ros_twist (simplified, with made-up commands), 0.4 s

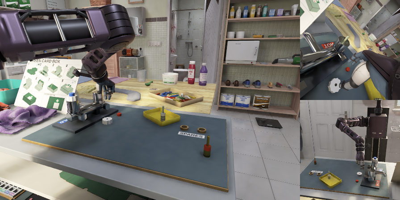R 583 -117 913, 0 0 -100, 99 17 0, 58, tips 12 3 105, 20 74 105, 5 75 105, -8 34 56, -18 33 50. Base. Camera -88 -573 1155, 90 32 -30, 34 -94 -1

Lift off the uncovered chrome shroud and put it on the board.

twist: {linear: {x: 0.103, y: 0.123, z: 0.122}, angular: {x: 0.00, y: 0.00, z: 0.00}}
gripper: {position: 0.058}
thumb: {thumb_x: 0.000, thumb_y: 0.000, thumb_z: 0.000}
index: {index_x: 0.000, index_y: 0.000, index_z: 0.000}
middle: {middle_x: 0.000, middle_y: 0.000, middle_z: 0.000}
ring: {ring_x: 0.000, ring_y: 0.000, ring_z: 0.000}
little: {little_x: 0.000, little_y: 0.000, little_z: 0.000}
cmd_vel: {linear: {x: 0.000, y: 0.000}, angular: {z: 0.000}}
